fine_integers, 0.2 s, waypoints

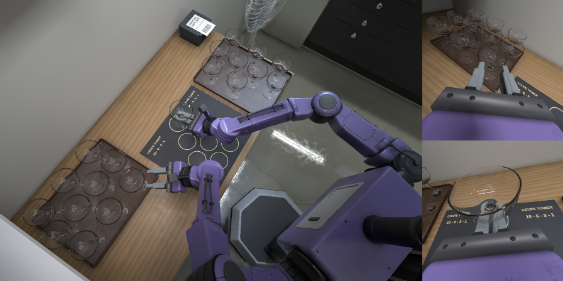R 683 142 81, 83 37 -42, 40 -91 0, 10. L 542 366 133, 58 70 -42, 77 -64 0, 36. Base. Camera 353 324 910, 21 -24 -95, -63 -77 6
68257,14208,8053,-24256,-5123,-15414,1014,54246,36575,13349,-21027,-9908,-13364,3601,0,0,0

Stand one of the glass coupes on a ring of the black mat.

68636,14673,7853,-24079,-5298,-15387,0,54262,36523,13450,-21023,-9906,-13368,3601,1,0,-5
